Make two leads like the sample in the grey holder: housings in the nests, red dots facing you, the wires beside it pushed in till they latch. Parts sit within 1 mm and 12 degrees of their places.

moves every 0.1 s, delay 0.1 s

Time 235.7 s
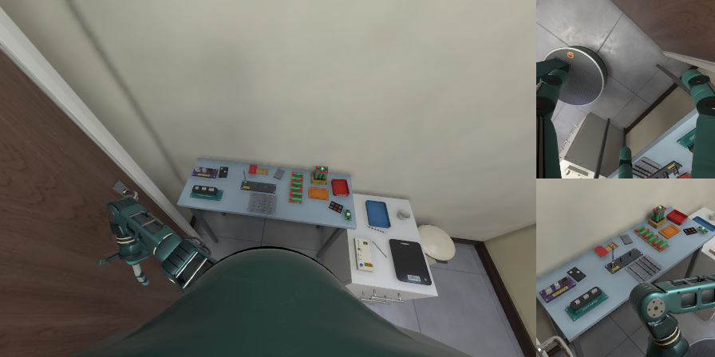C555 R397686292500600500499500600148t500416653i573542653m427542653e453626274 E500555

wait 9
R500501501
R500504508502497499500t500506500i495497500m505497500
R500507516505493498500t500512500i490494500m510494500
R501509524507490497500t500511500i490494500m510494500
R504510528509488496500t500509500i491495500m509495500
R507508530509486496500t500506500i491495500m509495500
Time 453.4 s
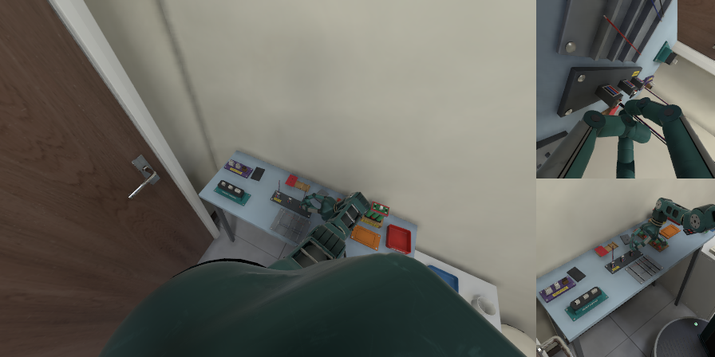C555 R541692349424547546460412524008t500521621i507504650m493504650e535624283 E465555

hold
hold
hold
hold
hold
Rt500500498i503502500m497502500
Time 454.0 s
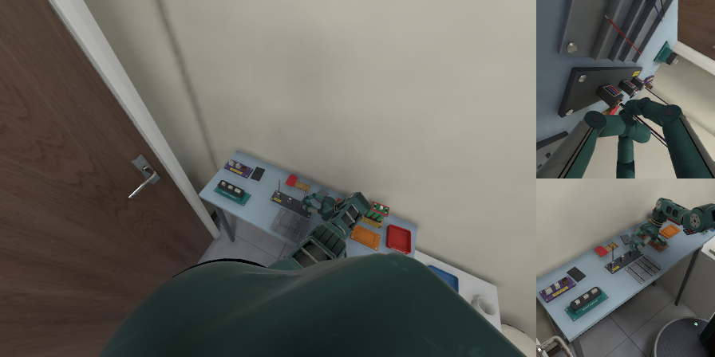C555 R541692349424547546460412524008t500521621i507504650m493504650e535624283 E465555

hold
Rt500501498i503502500m497502500
Rt500501498
Ri500500501m500500501
Rt500501499i498499500m502499500
Rt500500501i497498500m503498500
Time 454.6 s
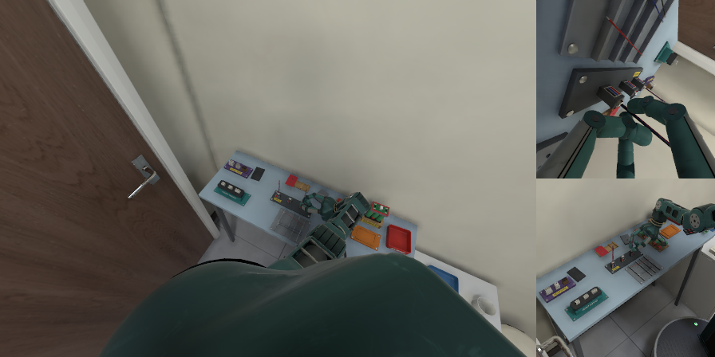C555 R541692349424547546460412524014t500522618i510506651m490506650e535624283 E465555

Rt500500502i498499500m502499500
Rt500500503i499499501m501499501
Rt500500501i498499500m502499500
Rt500500499i497498500m503498500
Rt500499499
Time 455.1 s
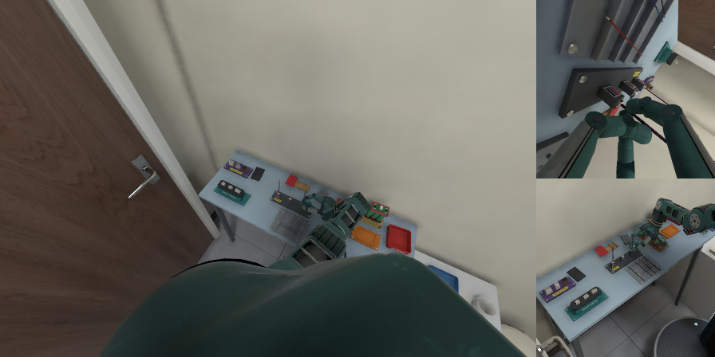C555 R541692349424547546460412524011t500522620i508505651m492505651e535624283 E465555

Ri498499500m502499500
R502498499t500500499i500500501m500500501
R504496498i501500501m499501501
Rm498501501
Ri501501500m498501500
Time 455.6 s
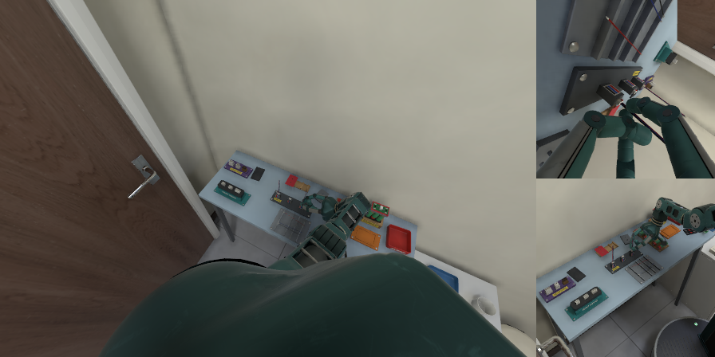C555 R542691349425547546460412524011t500522618i509505653m492505653e535624283 E465555

Rm499500499
R500499500t500500501i500500499
hold
Rt500500499
Rt500500499
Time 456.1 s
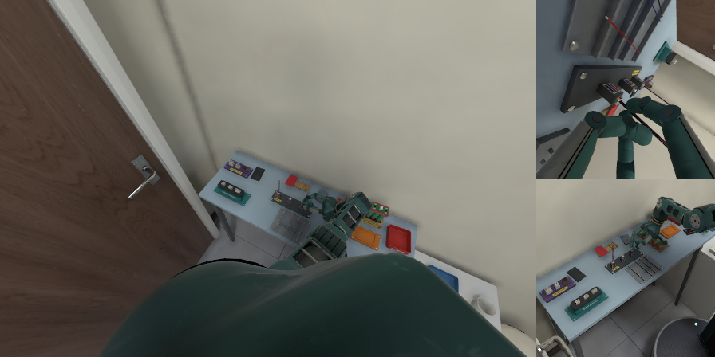C555 R542691349424547546460412524012t500522619i509505652m491505652e535624282 E465555

Ri495497498m504497498
Rt500500499i494497497m506497497
hold
Ri494497497m506497497
Rt500500501
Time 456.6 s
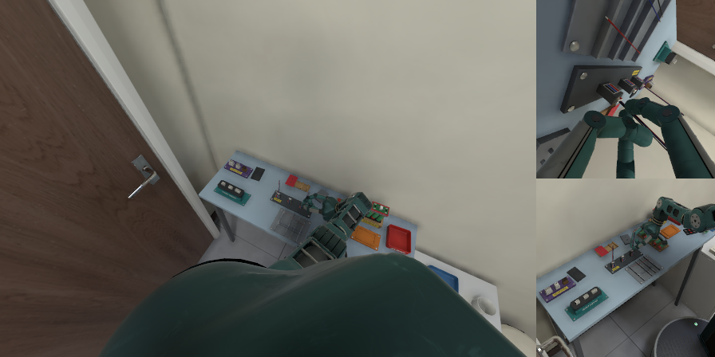C555 R542691349424547546460412524009t500522617i507504651m492504651e535624283 E465555

Rt500500502
Rt500500501
hold
Rt500499500
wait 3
R499501500
R498501500
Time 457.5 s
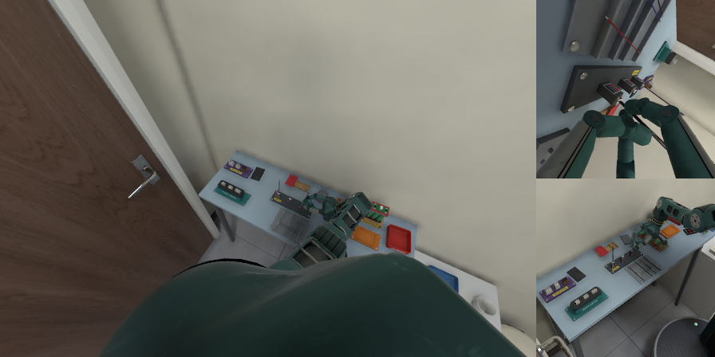C555 R542691349424547546460412524008t500521619i506504651m493504651e535624283 E465555

R498501500
R499502500
R499502501
Rt500501500m506497497
R499501501t500501498m505497496
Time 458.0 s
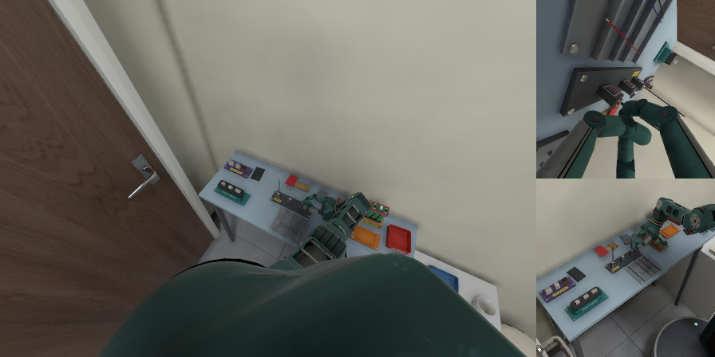C555 R541692349424547546460412524005t500521619i504502650m495503650e535624283 E465555

Rt500500499
R499502501
Rt500500499m505497497
R500501500
hold
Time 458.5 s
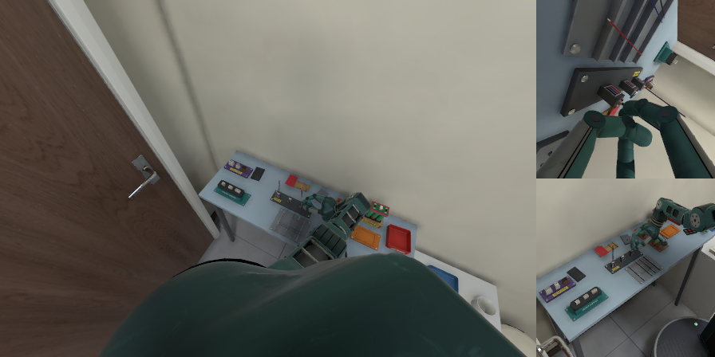C555 R541692349424547546460411524005t500522617i504503650m495503649e535624283 E465555

hold
Rt500500501
R500500500t500500502
hold
hold
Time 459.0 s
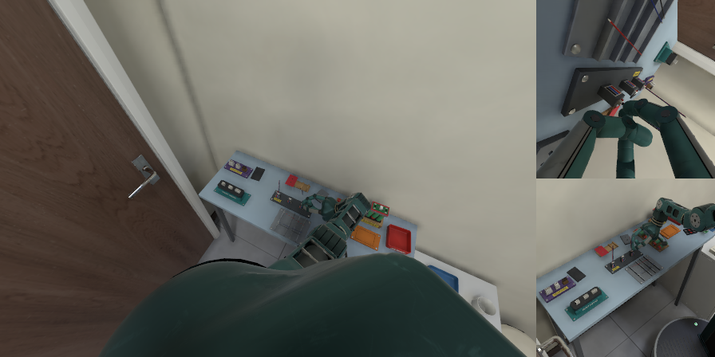C555 R542692349424547546460412524005t500522618i504503650m495503650e536624283 E465555

Rt500500499
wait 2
Rt500500499
Rt500500499
hold
Rt500500501
hold
Rt500500502
Rt500500502
Rt500500501
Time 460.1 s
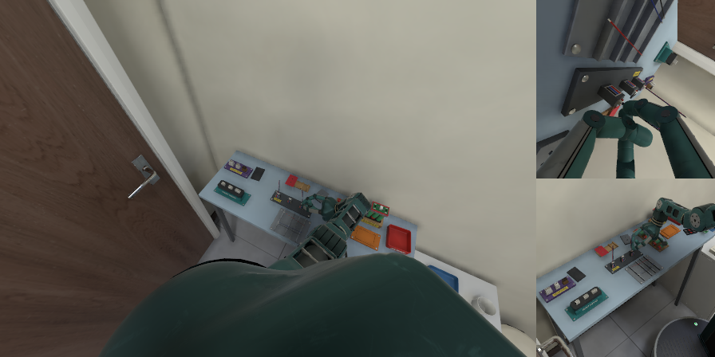C555 R542692349424547546460412524005t500522618i504503650m495503650e536624283 E465555

Rt500500499i503502501m500500499
Rt500499499i503501500m497501500
hold
Rt500500499i503501500m497502501
Rt500501498i503502501m496503502
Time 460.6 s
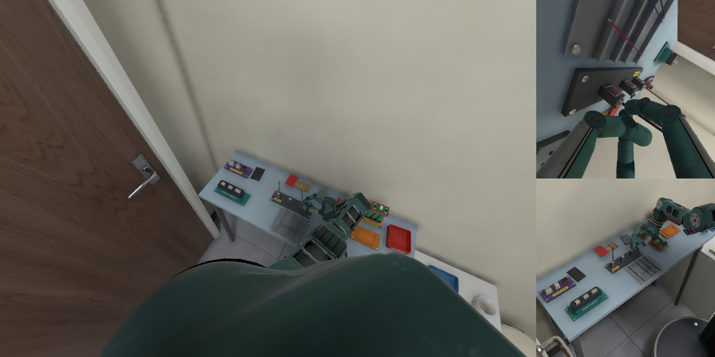C555 R542692349424547546460412524009t500521618i507504651m493504650e536624283 E465555

Rt500501499i504502501m495503502
Ri504502501m495503502
Rt500500501i504502501
Rt500500502
hold
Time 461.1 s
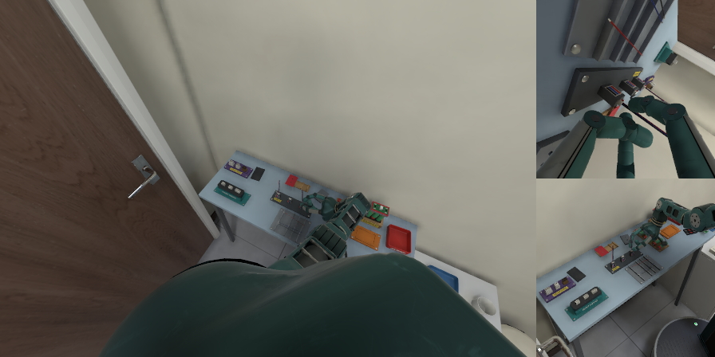C555 R542692349424547546460412524018t500522618i513507652m487508652e536624283 E465555

Rt500500502
Rt500500503
Rt500500503
Rt500500503
R498499501
R495497503t500500499
R495497502t500500499
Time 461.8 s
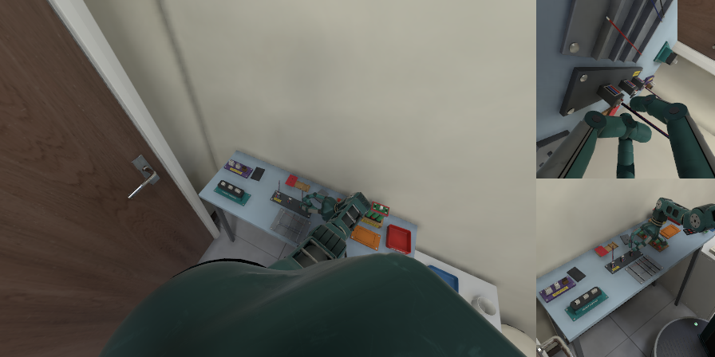C555 R541692349424547546460412524019t500522623i513508652m487508652e535624283 E465555

hold
hold
Rt500500501
Rt500499503i498499500m502499500
Rt500500502i496498498m504498498
Rt500500499
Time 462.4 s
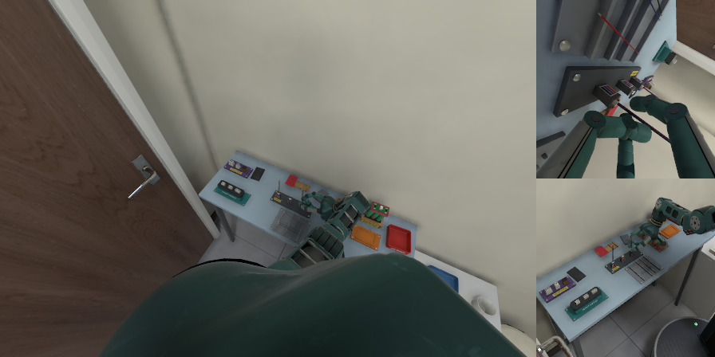C555 R540691349424547546460412524017t500522624i513507652m487507652e534625282 E465555

Rt500500499i496498498m504498498
Rt500500499i497498499m503498499
Ri497498499m503498499
Rt500500501i497498499m503498499
Rt500501500i497498499m503498499
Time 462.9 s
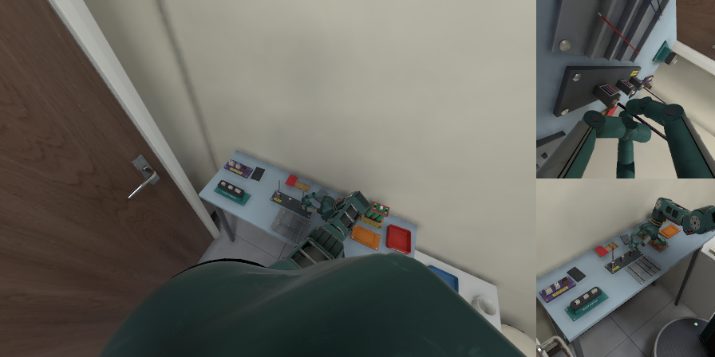C555 R540691349424547546460412524011t500522623i508505650m492505650e534625282 E465555

Rt500499500i497498499m503498499
Rt500499500i496498498m504498498
Ri496497497
Rt500500499m504497497
hold
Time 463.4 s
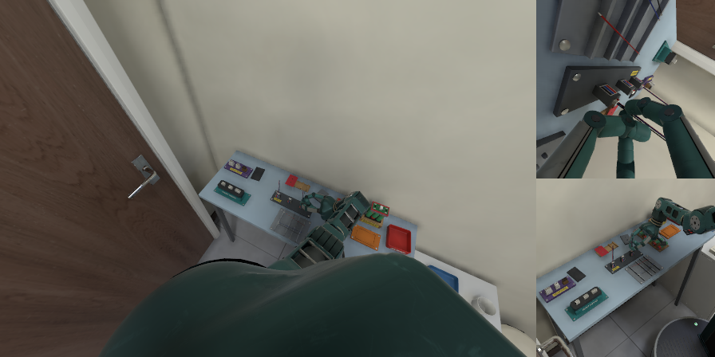C555 R540691349424547546460412524008t500521623i507504650m493504650e534625282 E465555

Rt500499500
Rt500499500i496497498
hold
R501500499
R502501499
hold
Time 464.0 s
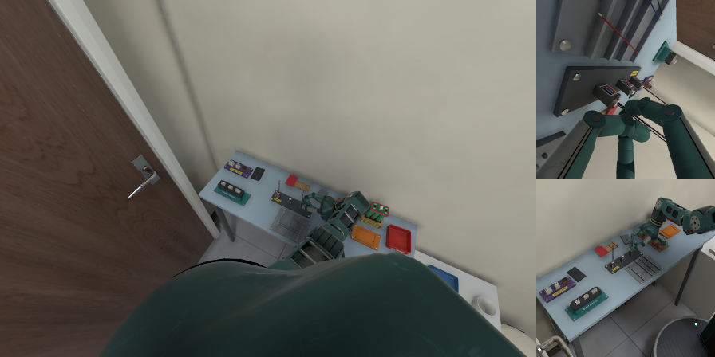C555 R540691349424547546460412524008t500521622i507504650m493504650e534625282 E465555

R500501500
R499502500
hold
Rt500501498
R500501500t500501499
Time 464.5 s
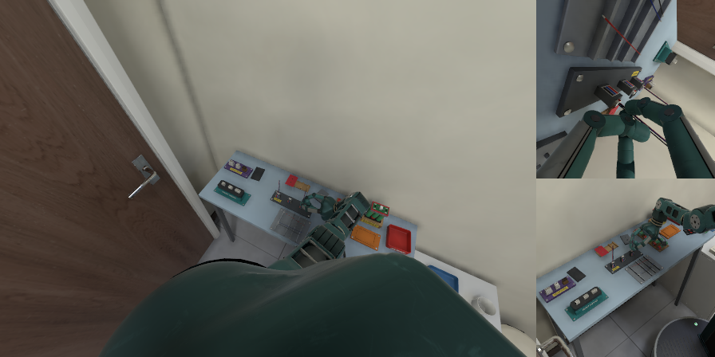C555 R541692349424547546460412524008t500521621i507504650m493504650e535625283 E465555

Rt500500499
hold
Rt500500499
Rt500501499
Rt500501498i502501500m498501500
hold
Ri502501500m498501500
Ri502501500m498501500
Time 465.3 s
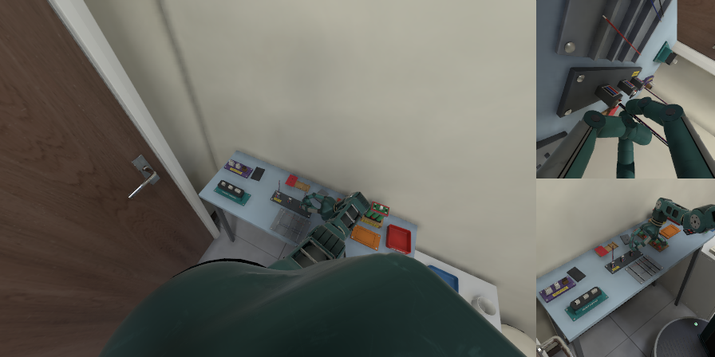C555 R541692349424547546460412524011t500522619i508505650m491505650e535625283 E465555

Rt500500501i502501500m498501500
Rt500501500i503502501m497502501
Rt500500499m499501501
Rt500499500i501500501m500500501
hold
Rt500500499
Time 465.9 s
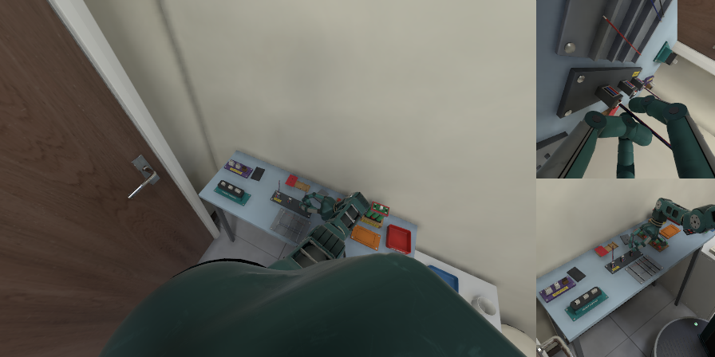C555 R541692349424547546460412524015t500521619i512507651m489506651e535625283 E465555

Ri500500501m500500501
hold
Rm499500501
Rt500500501
R507498496
R518495491499501500500t500500502
R521489492497506502500t500500502
R518482497495512504500t500500503
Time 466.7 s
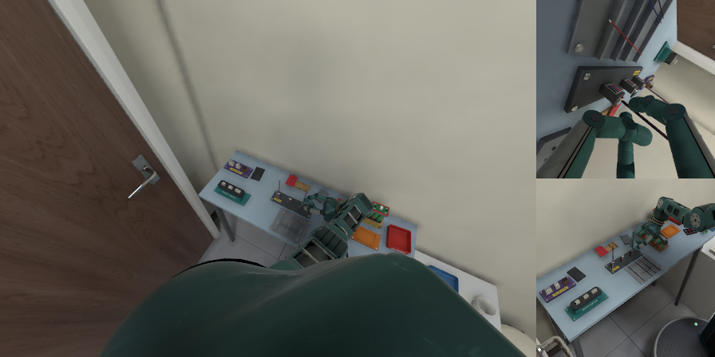C555 R546690347425547547461412526016t500522619i512507652m488507652e538623281 E465555

R513482501493515505500t500500503
R509486501493516505500t500500504
R505491500493516505500t500500502
R504495499493516506500t500500499
R503499498494517506500
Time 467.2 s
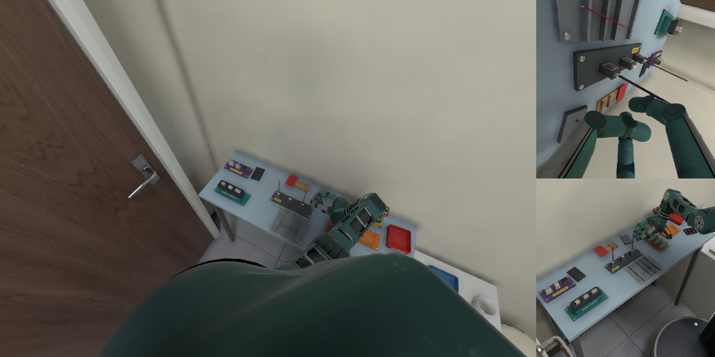C555 R552683347437548561479414546016t500522624i512507652m488507652e536628277 E465555

R502501498494517506500t500500499
R500503497494517506500t500500501
R499503497494517506500t500500502
R498504497494516506500
R499504497494516506500t500500501
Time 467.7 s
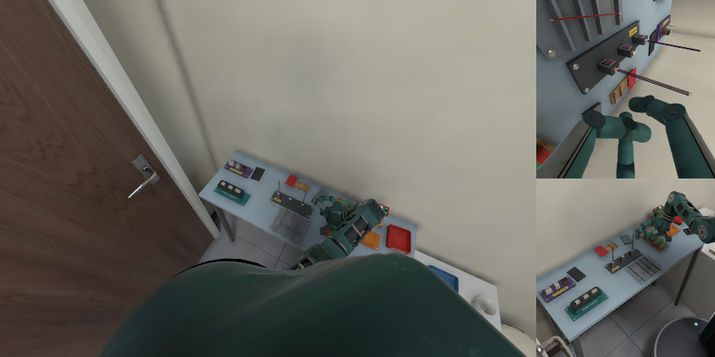C555 R553684346453550573505419558016t500522624i512507652m488507652e530634271 E465555

R499504497494516506500t500500498
R498503496493517506500t500500499
R497503496493517506500t500500499
R497503496493516505500
R498503496493516505500t500500501
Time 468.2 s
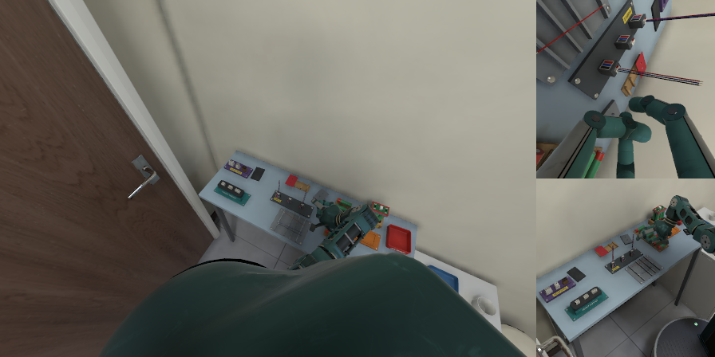C555 R552686345470554578530428562016t500522623i512507652m488507652e525637267 E465555

R498502496493516506500t500500502
R497502496493516506500
R497502496493516505500t500500498
R496502496493516505500t500500499
R496502496492516506500t500500499
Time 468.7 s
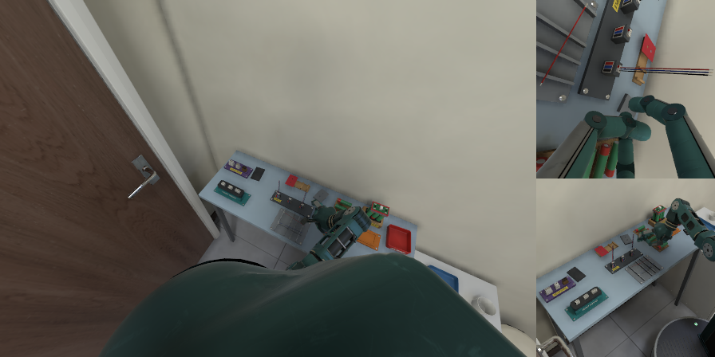C555 R551688342490564576558441557016t500522623i512507652m488507652e518641263 E465555

R497502496492517506500
R497502497493517505500t500500501
R495502497493516506500
R495501497493516506500
R494501496493516506500t500500499
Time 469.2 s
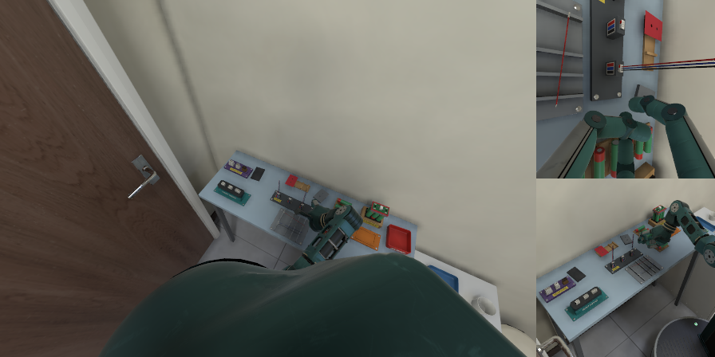C555 R550689340505574567579456543016t500522624i512507652m488507652e514643262 E465555

R493502496493516507500
R493502496493516507500t500500499
R493502496493516507500
R492503496493516508500t500500501
R492503496493515508500t500499502
